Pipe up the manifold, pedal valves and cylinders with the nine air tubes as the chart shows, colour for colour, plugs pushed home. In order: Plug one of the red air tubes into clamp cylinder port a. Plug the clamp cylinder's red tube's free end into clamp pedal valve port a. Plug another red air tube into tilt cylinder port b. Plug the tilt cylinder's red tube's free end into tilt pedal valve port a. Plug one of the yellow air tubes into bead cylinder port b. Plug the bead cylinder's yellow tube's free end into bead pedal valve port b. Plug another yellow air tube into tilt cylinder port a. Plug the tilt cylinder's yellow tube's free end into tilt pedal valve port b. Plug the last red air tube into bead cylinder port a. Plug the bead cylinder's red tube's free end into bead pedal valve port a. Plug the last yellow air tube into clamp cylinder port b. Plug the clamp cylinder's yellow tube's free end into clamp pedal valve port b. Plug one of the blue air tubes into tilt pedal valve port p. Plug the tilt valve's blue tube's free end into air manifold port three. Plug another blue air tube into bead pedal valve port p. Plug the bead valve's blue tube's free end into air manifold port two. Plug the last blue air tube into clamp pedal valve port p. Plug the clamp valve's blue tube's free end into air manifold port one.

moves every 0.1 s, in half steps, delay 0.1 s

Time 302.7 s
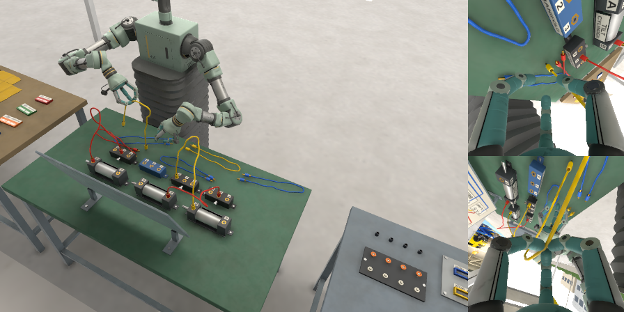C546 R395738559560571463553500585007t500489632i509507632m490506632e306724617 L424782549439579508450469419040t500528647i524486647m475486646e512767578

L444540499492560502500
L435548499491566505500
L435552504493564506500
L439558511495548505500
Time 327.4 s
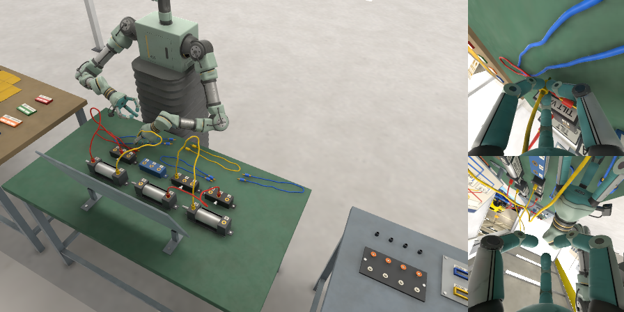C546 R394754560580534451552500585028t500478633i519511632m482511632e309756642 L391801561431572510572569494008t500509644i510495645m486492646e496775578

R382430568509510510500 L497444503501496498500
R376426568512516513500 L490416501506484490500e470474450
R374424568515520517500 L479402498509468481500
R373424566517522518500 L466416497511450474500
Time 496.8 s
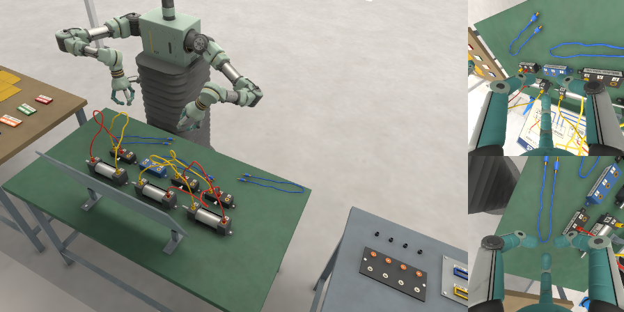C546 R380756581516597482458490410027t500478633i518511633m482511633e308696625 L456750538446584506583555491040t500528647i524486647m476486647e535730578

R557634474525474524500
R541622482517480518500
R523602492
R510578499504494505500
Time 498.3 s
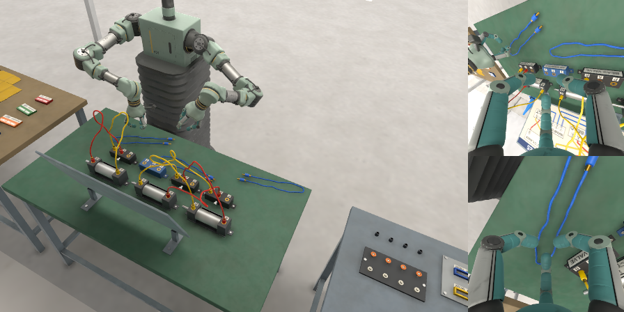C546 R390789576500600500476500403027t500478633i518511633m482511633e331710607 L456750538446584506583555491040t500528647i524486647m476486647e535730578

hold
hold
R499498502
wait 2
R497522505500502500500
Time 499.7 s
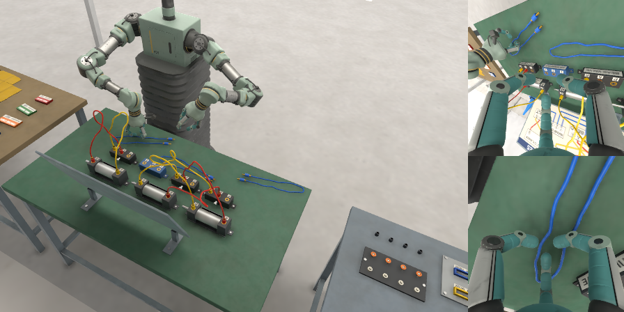C546 R388806577500600501472501404027t500478633i518511633m482511633e332722609 L456750538446584506583555491040t500528647i524486647m476486647e535730578

hold
hold
Ri501500500m499500500
hold
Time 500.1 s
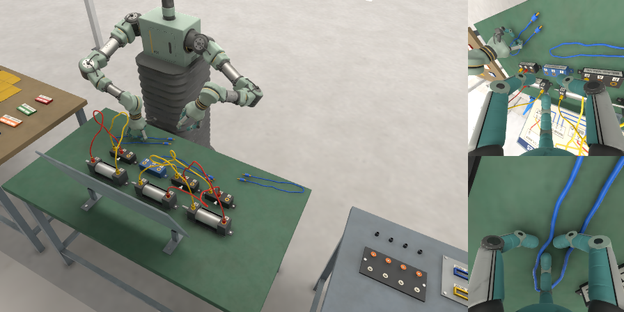C546 R388810577500600500473500404027t500478632i518511632m482511632e332725610 L456750538446584506583555491040t500528647i524486647m476486647e535730578

hold
R499504502t500505500i496498500m504498500
R499508502
R499510502
Rt500503501i497498501m503498501
Ri497498501m503498501
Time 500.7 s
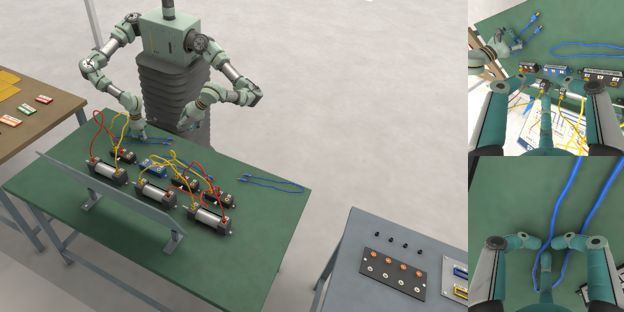C546 R388810577500600500473500404019t500483632i515509631m485509631e332725610 L456750538446584506583555491040t500528647i524486647m476486647e535730578

Rt500502501
Rt500503501i497498501m503498501
Ri497498501m503498501
Rt500503501
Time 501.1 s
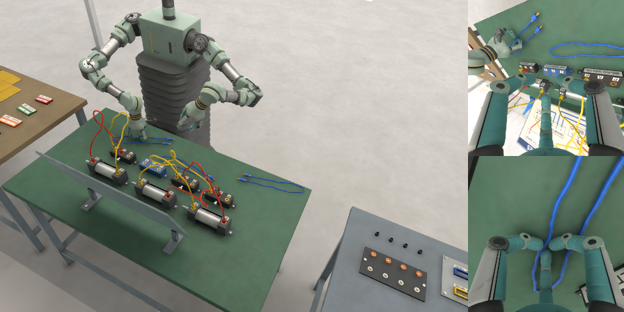C546 R389810576500600500473500404011t500487631i511507631m489506631e332725610 L456750538446584506583555491040t500528647i524486647m476486647e535730578

Rt500503501i497498501m503498501
Rt500504501i497498501m503498501
Rt500501501i496498501m504498501
Ri499500500m501500500
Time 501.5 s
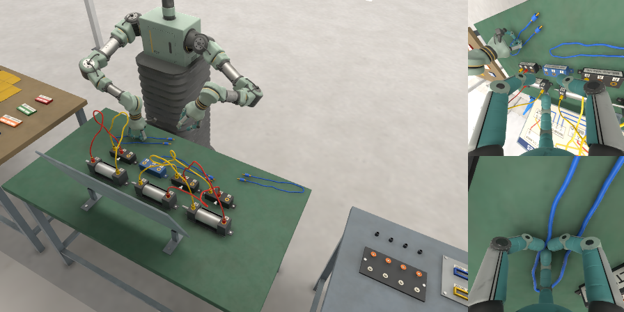C546 R389810576500600500473500404007t500489632i510506632m490506632e332725610 L456750538446584506583555491040t500528647i524486647m476486647e535730578

Rt500503498i496498497m504498497
R498508507t500505497i494497496m506497496
R497490505500502500500
R497466505499508498500
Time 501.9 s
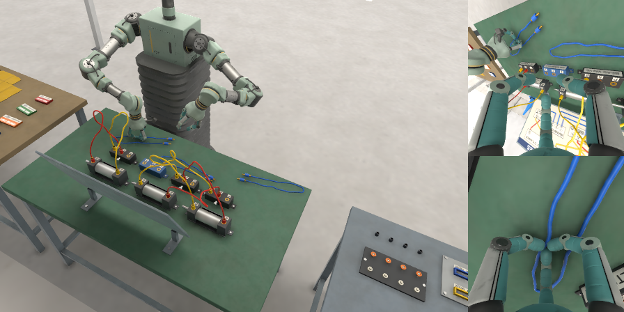C546 R389810577500600500473500404005t500489632i509506632m492505631e332725610 L456750538446584506583555491040t500528647i524486647m476486647e535730578

R497430505496524495500
R499396504495540491500
R499372502494558487500
R499358502496570485500e455452519
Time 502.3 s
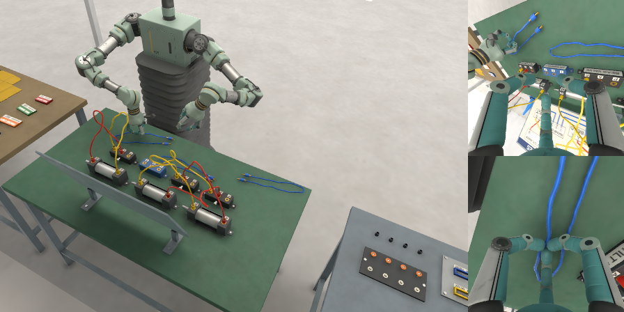C546 R388800577503600498460500408004t500489632i509506632m493505631e329721611 L456750538446584506583555491040t500528647i524486647m476486647e535730578

R496358501497578482500
R496364499499580480500
R495374497500582479500
R495384497502582477500
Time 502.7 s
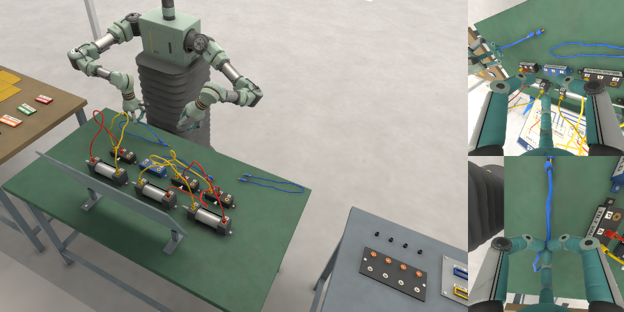C546 R388781576510599494430503429004t500489632i509506632m493505631e322713614 L456750538446584506583555491040t500528647i524486647m476486647e535730578

R495392495502582477500
R495398495504582476500i494496496
R495402495507582473500
R495404495509580473500
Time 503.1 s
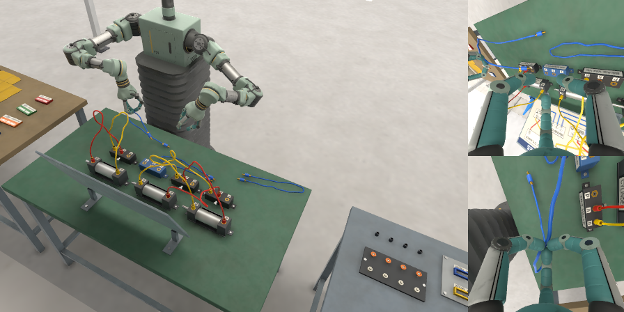C546 R388762575519597488405515471004t500489632i509506633m493505631e317709617 L456750538446584506583555491040t500528647i524486647m476486647e535730578

R495404495510580470500e483498515
R495404495510580470500e489502511
R495406495512580470500
R495410495516578469500
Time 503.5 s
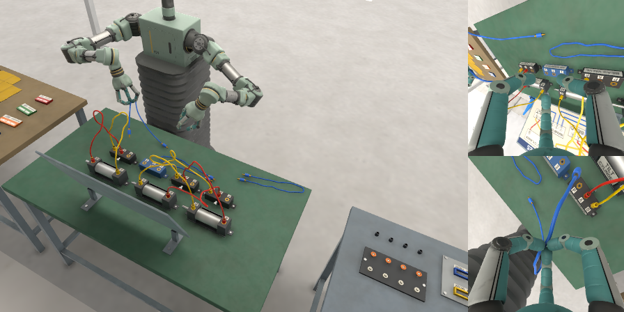C546 R387747573528594483406531515004t500489632i509506633m493505631e314708620 L456750538446584506583555491040t500528647i524486647m476486647e535730578

R494416493518576468500
R494420493520576466500
R493424491520576466500
R493428491521574465500
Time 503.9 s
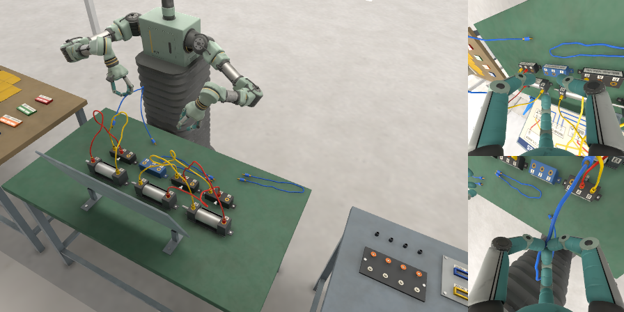C546 R387735572536591479424541550004t500489632i509506633m494505631e312708621 L456750538446584506583555491040t500528647i524486647m476486647e535730578

R493432491523574463500
R493438491525572462500 L498496507
R493442491529572461500 L482498517
R493446490528570459500e509526495 L463500533501500502500
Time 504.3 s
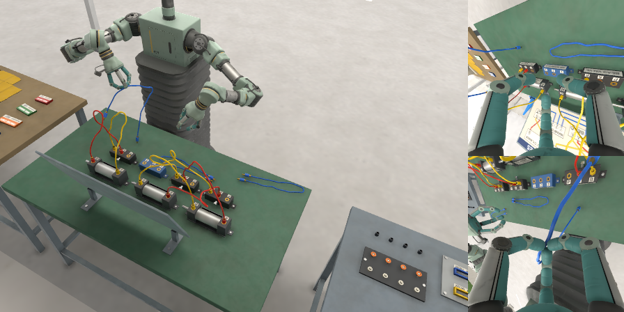C546 R386724570543586474460545580004t500489632i509506633m494505631e312709621 L456750538446584506583555491040t500528647i524486647m476486647e535730578

R493448490530568458500 L440502554500500506500
R493452490532568458500 L420504570500500508500
R492454488534566457500 L405506584500500508500e456544485
R493454490534564457500 L396506591500500508500e444550478
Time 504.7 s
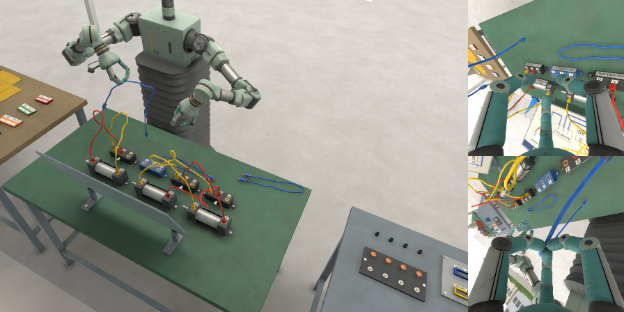C546 R386715567552580469507532594004t500489632i509505633m494506631e313713621 L446751546443582506582557491040t500528647i524486647m476486647e533733577

R493458490532558460500 L400504588500500508500e437550476
R493462491529552463500 L410504579502500508500
R494468493524542468500 L428502563502500508500
R495476495518532476500 L447502548
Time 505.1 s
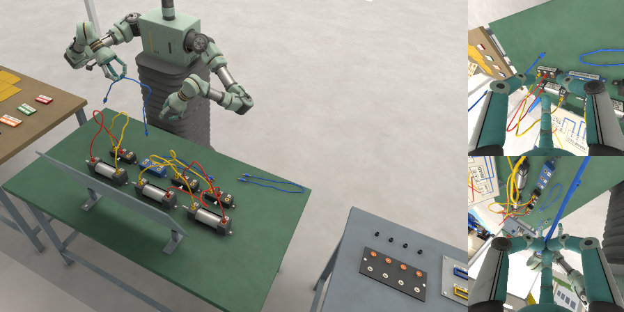C546 R385709565558573465542510590004t500489632i509505633m494506631e316716620 L431752559440580506580560492040t500528647i524486647m476486647e524740574

R498484499512518484500 L467498532
hold
hold
hold
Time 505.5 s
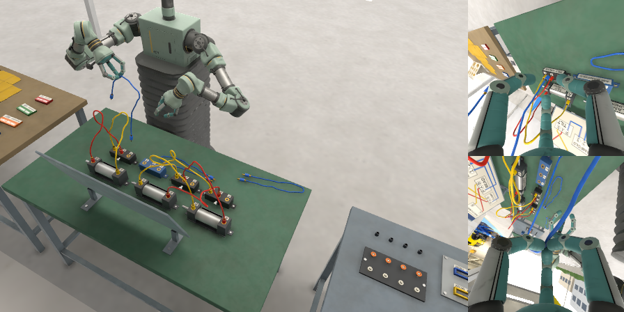C546 R384707564561571464551500586004t500489632i509505633m494506631e317717619 L425752563439579507578562492040t500528647i524486647m476486647e520742572

L499498502
hold
hold
hold
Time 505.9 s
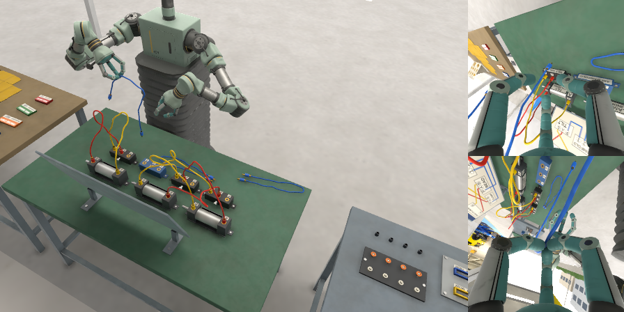C546 R384707564561571464551500586004t500489632i509505633m494506631e317717619 L425752563439579507578562492040t500528647i524486647m476486647e520743572

hold
hold
hold
hold
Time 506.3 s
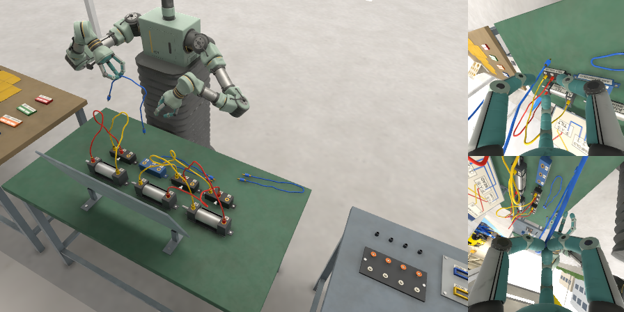C546 R384707564561571464551500586004t500489632i509505633m494506631e317717619 L425752563439579507578562492040t500528647i524486647m476486647e520743572

hold
hold
hold
hold
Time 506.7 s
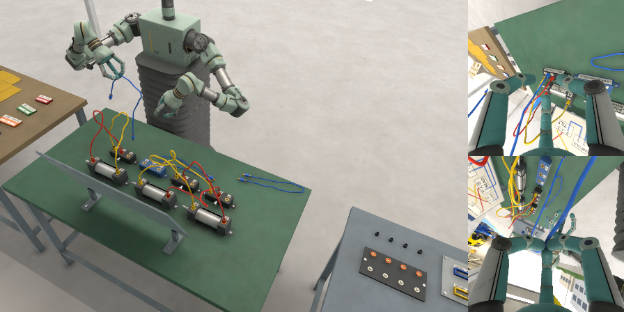C546 R384707564561571464551500586004t500489632i509505633m494506631e317717619 L425752563439579507578562492040t500528647i524486647m476486647e520743572

hold
hold
hold
hold
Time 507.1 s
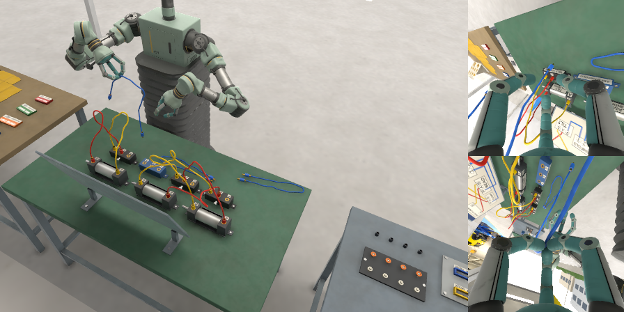C546 R384707564561571464551500586004t500489632i509505633m494506631e317717619 L425752563439579507578562492040t500528647i524486647m476486647e520743572

hold
hold
hold
hold
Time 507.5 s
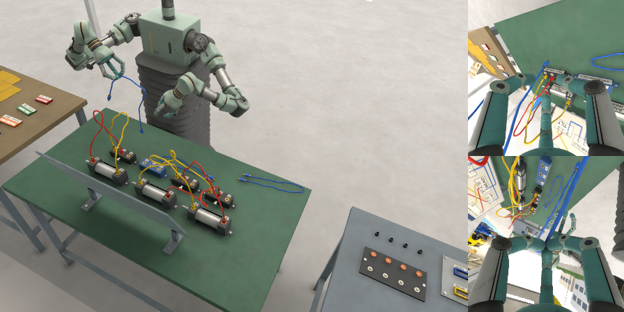C546 R384707564561571464551500586004t500489632i509505633m494506631e317717619 L425752563439579507578562492040t500528647i524486647m476486647e520743572

hold
hold
hold
hold
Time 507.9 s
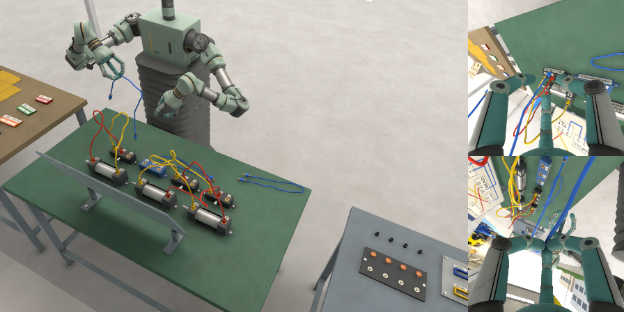C546 R384707564561571464551500586004t500489632i509505633m494506631e317717619 L425752563439579507578562492040t500528647i524486647m476486647e520743572

hold
hold
hold
hold
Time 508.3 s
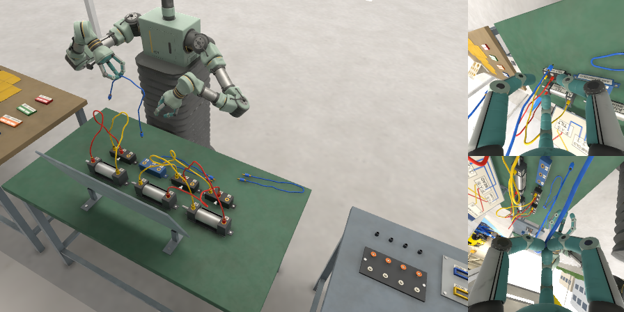C546 R384707564561571464551500586004t500489632i509505633m494506631e317717619 L425752563439579507578562492040t500528647i524486647m476486647e520743572

hold
hold
hold
hold
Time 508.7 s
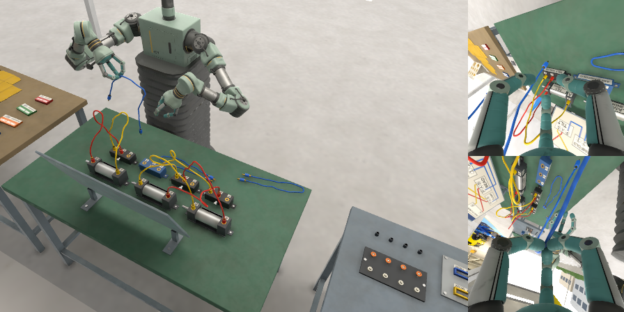C546 R384707564561571464551500586004t500489632i509505633m494506631e317717619 L425752563439579507578562492040t500528647i524486647m476486647e520743572

hold
hold
hold
hold
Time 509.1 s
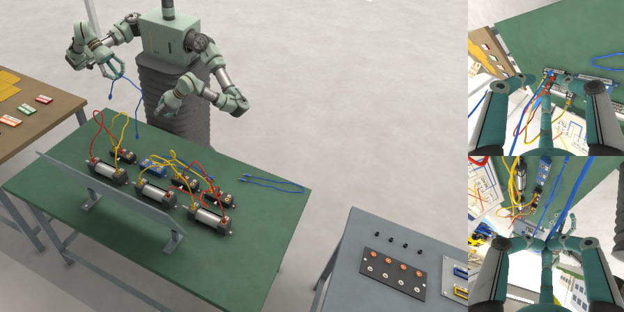C546 R384707564561571464551500586004t500489632i509505633m494506631e317717619 L425752563439579507578562492040t500528647i524486647m476486647e520743572

hold
hold
hold
hold
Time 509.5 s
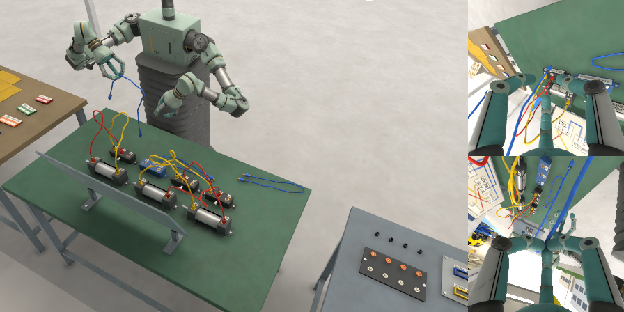C546 R384707564561571464551500586004t500489632i509505633m494506631e317717619 L425752563439579507578562492040t500528647i524486647m476486647e520743572

hold
hold
hold
hold
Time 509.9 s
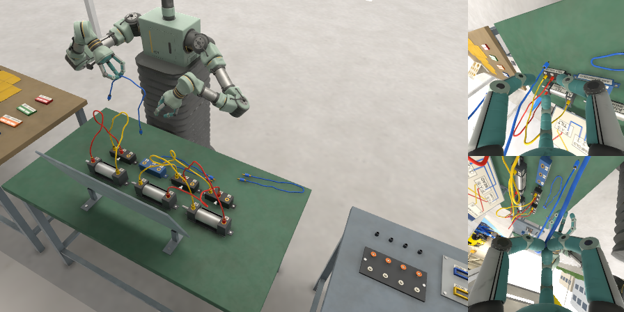C546 R384707564561571464551500586004t500489632i509505633m494506631e317717619 L425752563439579507578562492040t500528647i524486647m476486647e520743572

hold
hold
hold
hold
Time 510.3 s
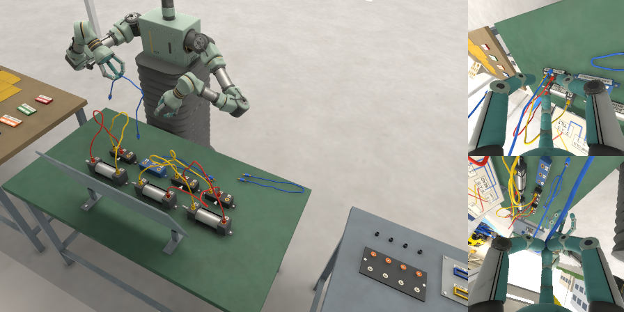C546 R384707564561571464551500586004t500489632i509505633m494506631e317717619 L425752563439579507578562492040t500528647i524486647m476486647e520743572

hold
hold
hold
hold
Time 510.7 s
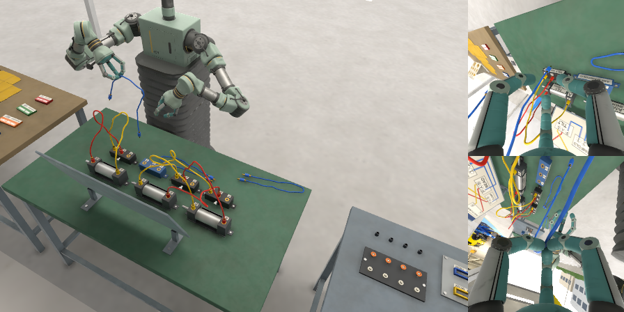C546 R384707564561571464551500586004t500489632i509505633m494506631e317717619 L425752563439579507578562492040t500528647i524486647m476486647e520743572

hold
hold
hold
hold
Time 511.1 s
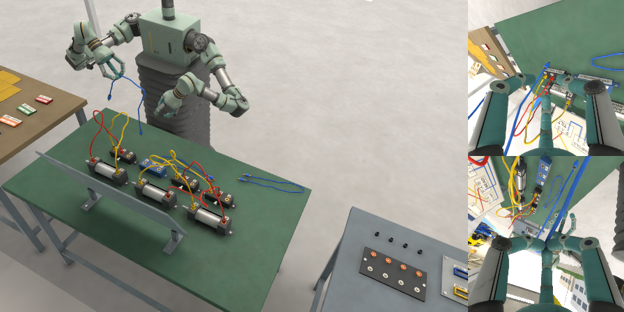C546 R384707564561571464551500586004t500489632i509505633m494506631e317717619 L425752563439579507578562492040t500528647i524486647m476486647e520743572

hold
hold
hold
hold
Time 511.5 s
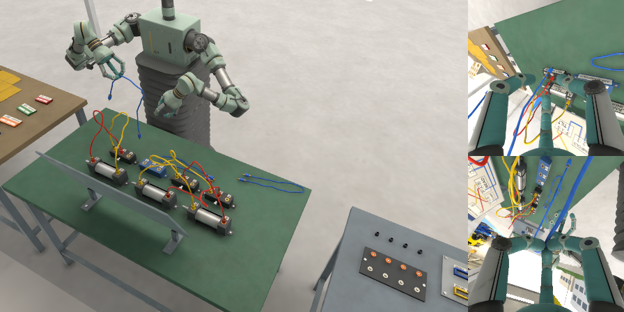C546 R384707564561571464551500586004t500489632i509505633m494506631e317717619 L425752563439579507578562492040t500528647i524486647m476486647e520743572

hold
hold
hold
hold
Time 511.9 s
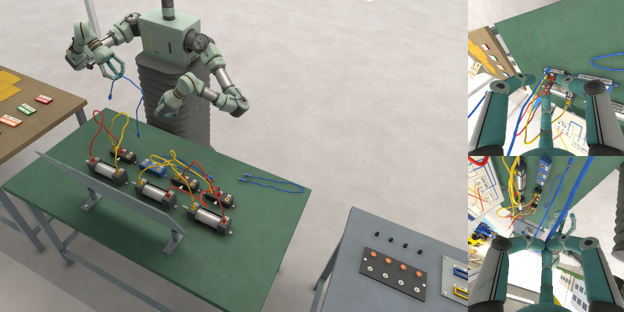C546 R384707564561571464551500586004t500489632i509505633m494506631e317717619 L425752563439579507578562492040t500528647i524486647m476486647e520743572

hold
hold
hold
hold
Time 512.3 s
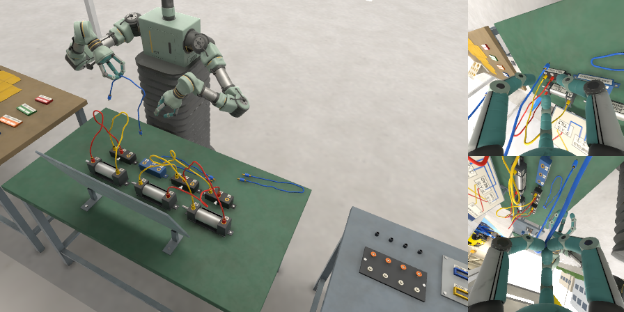C546 R384707564561571464551500586004t500489632i509505633m494506631e317717619 L425752563439579507578562492040t500528647i524486647m476486647e520743572

hold
hold
hold
hold
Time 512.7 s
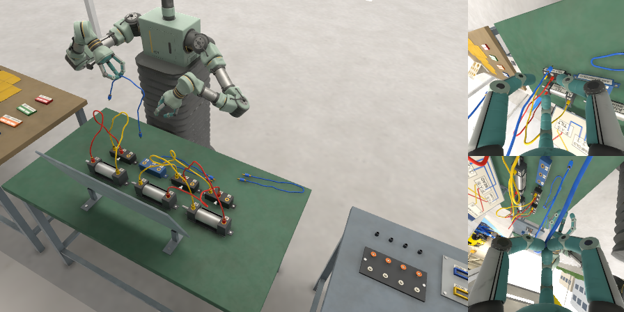C546 R384707564561571464551500586004t500489632i509505633m494506631e317717619 L425752563439579507578562492040t500528647i524486647m476486647e520743572

hold
hold
R499518504 L491520498
R499542504 L484546494e478546517
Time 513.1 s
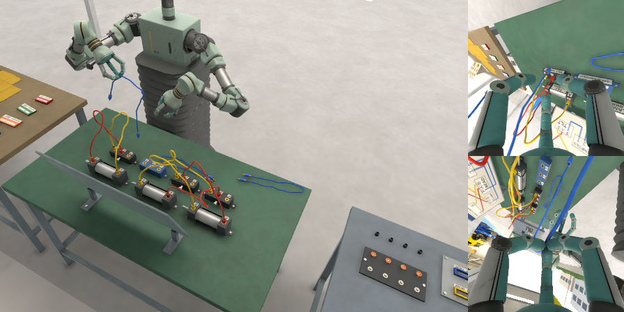C546 R384707564561571464551500586004t500489632i509505633m494506631e317717619 L425752563439579507578562492040t500528647i524486647m476486647e520743572

R499568502 L472582489e465574530
R499580502 L465604485e456590543
R499576502 L462614482e451592549
R499562504 L462612483e451584549
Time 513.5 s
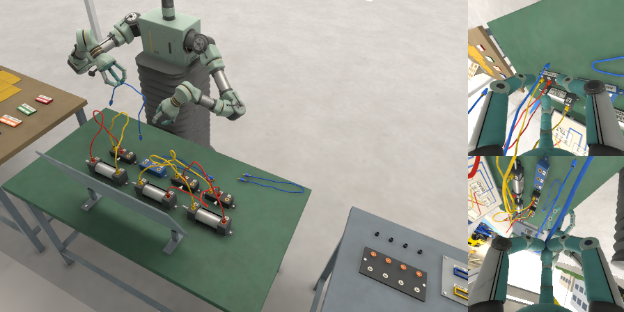C546 R384717564561571464551500586004t500489632i509505633m494506631e316724621 L421765561439579507578562492040t500528647i524486647m476486647e516752576

R499548504 L470594488e458568543
R499538504 L477572492
R499532504 L486544495
R499530504
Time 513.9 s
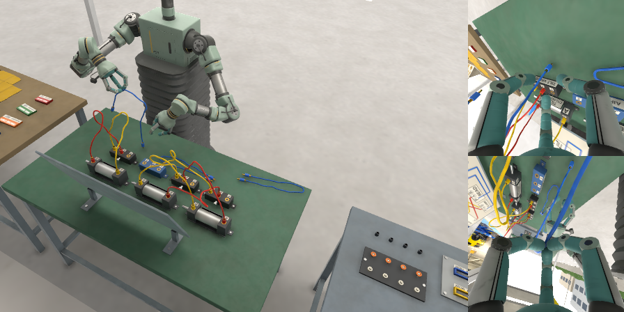C546 R384725564561571464551500586004t500489632i509505633m494506632e316731624 L416780558439579507578562492040t500528647i524486647m476486647e509763583

R501520504 L496506501
hold
hold
hold
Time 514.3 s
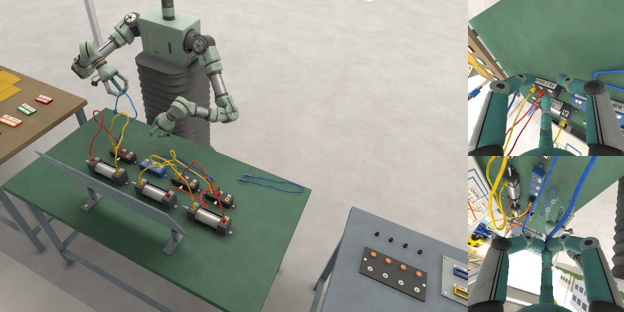C546 R384729564561571464551500586004t500489632i509505633m494505631e316734626 L416782558439579507578562492040t500528647i524486647m476486647e508765584

hold
hold
hold
L499496502
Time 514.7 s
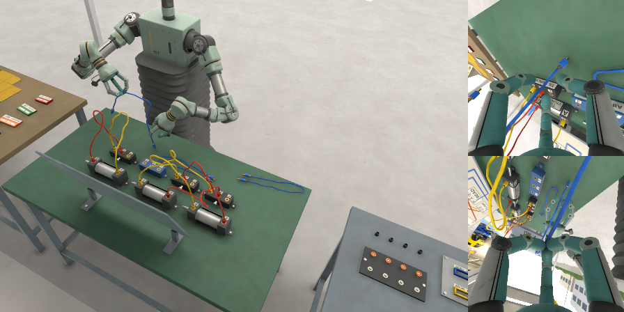C546 R384729564561571464551500586004t500489632i509505633m494506632e316734626 L416782558439579507578562492040t500528647i524486647m476486647e508765584

hold
hold
hold
hold
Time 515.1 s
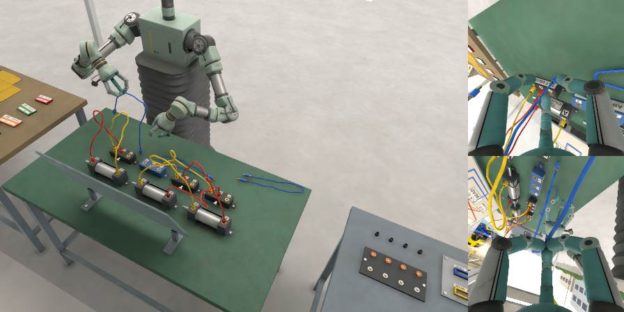C546 R384729564561571464551500586004t500489632i509505633m494505632e316734626 L416782558439579507578562492040t500528647i524486647m476486647e508765584

hold
hold
hold
hold
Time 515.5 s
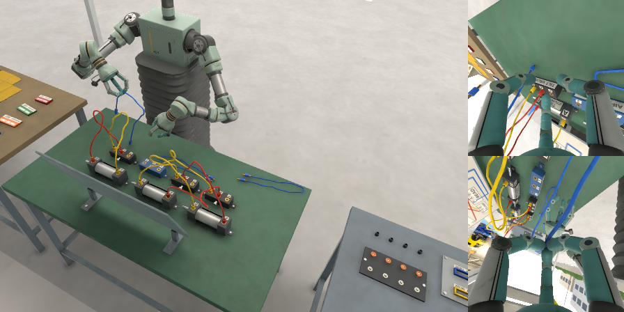C546 R384729564561571464551500586004t500489632i509505633m494506632e316734626 L416782558439579507578562492040t500528647i524486647m476486647e508765584

hold
R499498502
hold
hold
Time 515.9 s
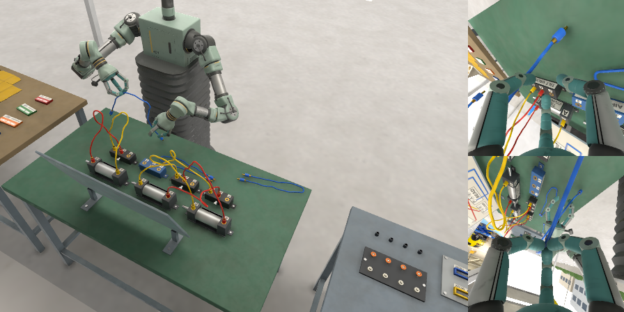C546 R384729564561571464551500586004t500489632i509505633m494506632e316734626 L416782558439579507578562492040t500528647i524486647m476486647e508765584

hold
hold
L501496502
hold
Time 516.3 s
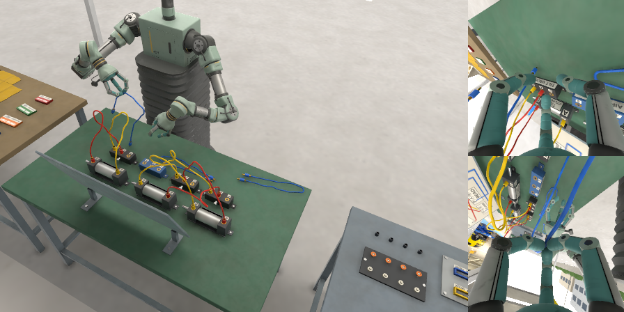C546 R384729564561571464551500586004t500489632i509505633m494506632e316734626 L416782558439579507578562492040t500528647i524486647m476486647e508765584

hold
hold
hold
hold
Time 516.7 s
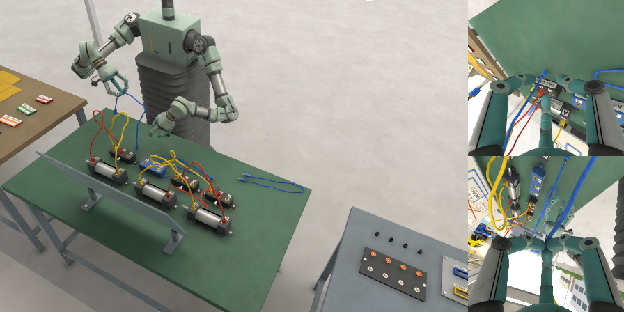C546 R384729564561571464551500586004t500489632i509505633m494506632e316734626 L416782558439579507578562492040t500528647i524486647m476486647e508765584

hold
hold
hold
hold
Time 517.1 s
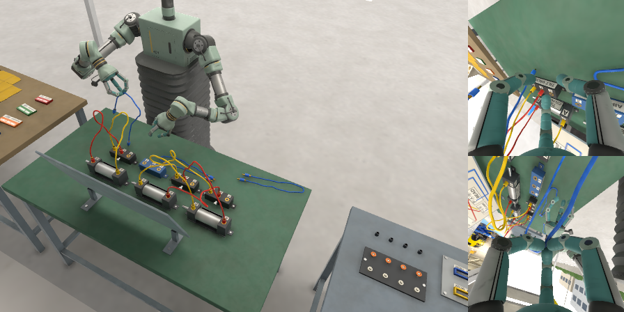C546 R384729564561571464551500586004t500489632i509505633m494506632e316734626 L416782558439579507578562492040t500528647i524486647m476486647e508765584

hold
hold
hold
R499506504 L493498483
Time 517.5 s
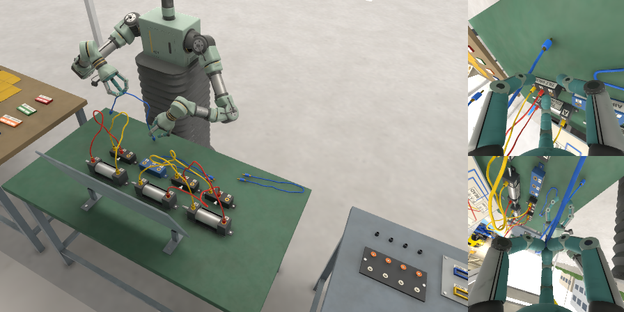C546 R384729564561571464551500586004t500489632i509505633m494506632e316734626 L416782558439579507578562492040t500528647i524486647m476486647e508765584

R499514504 L488498464
R499516504 L485498452
L485496454
R501502502 L490496470
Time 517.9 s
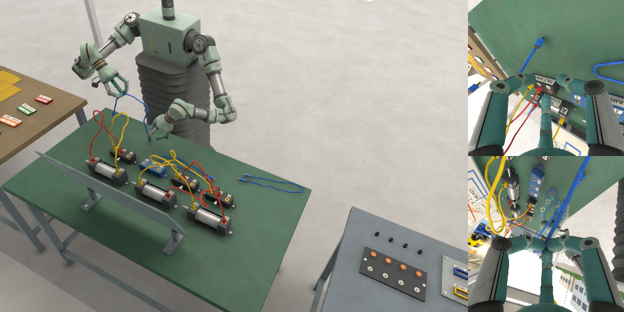C546 R384731564561571464551500586004t500489632i509505633m494506632e316736627 L414782552439579507578562492040t500528647i524486647m476486647e506764582

hold
hold
hold
hold
